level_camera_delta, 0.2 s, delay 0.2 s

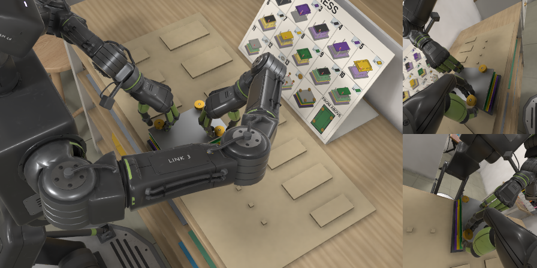R 43 1099 799, -1 100 -1, -100 -1 -8, 27, tips 15 26 125, 23 68 126, 6 68 125, -10 40 66, -21 39 60. L -115 1099 820, 0 100 0, -98 0 19, 27, tips 15 -25 125, 24 -68 126, 6 -67 126, -10 -40 66, -21 -39 59. Base. Camera 1191, 0 81 58, 100 0 0

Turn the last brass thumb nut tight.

R500501499500551500480t500504500i500498500m501498500r500500499l500500500 L500500500500550501478t500496500i500509500m500501500r500500499l500500499 B500500500
